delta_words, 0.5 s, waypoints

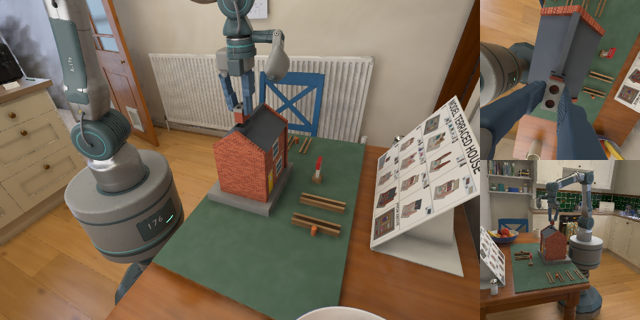R -10 271 619, 0 100 1, 90 1 -44, 25. Base. Camera 1341, -5 57 82, 100 9 0

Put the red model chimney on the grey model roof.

R right 1 down 2 tipaway 0 close 8
